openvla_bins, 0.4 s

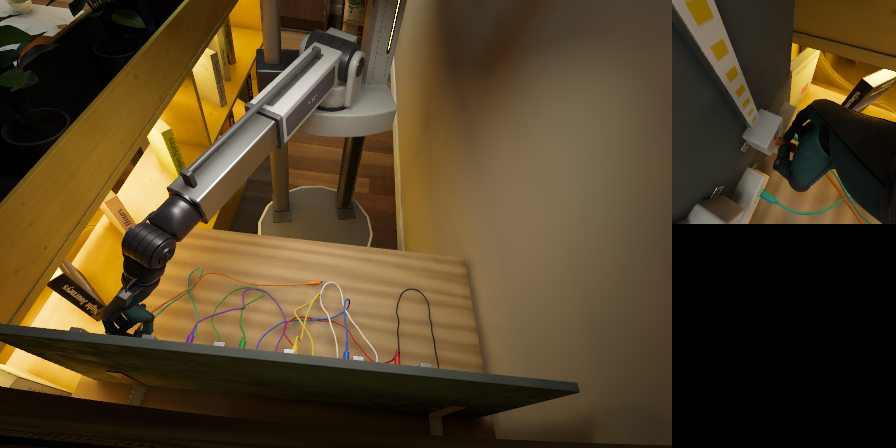R -412 242 695, 20 90 39, -98 15 16, 0, tips 17 39 104, 19 59 103, 7 32 70, -8 29 64, -17 31 56. Base. Camera 899, 9 -58 -81

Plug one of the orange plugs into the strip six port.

128 128 128 128 128 128 0 124 107 145 123 147 143 128 128 128 128 128 128 128 128 128 128 128 128
